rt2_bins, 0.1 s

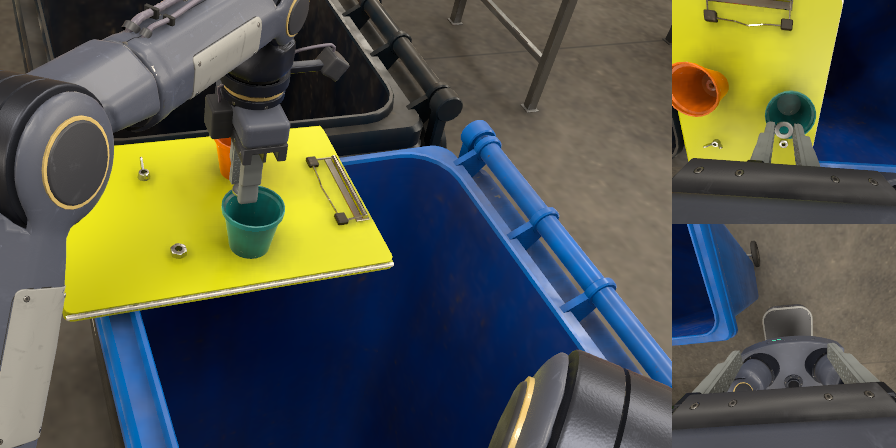R 309 17 1272, 0 0 -100, 0 -100 0, 110. L 393 599 1103, 0 0 -100, 0 -100 0, 23. Camera 159 -51 1698, 36 64 -68, 92 -35 15

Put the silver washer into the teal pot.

0 128 128 128 128 128 128 0 129 127 128 128 128 128 254
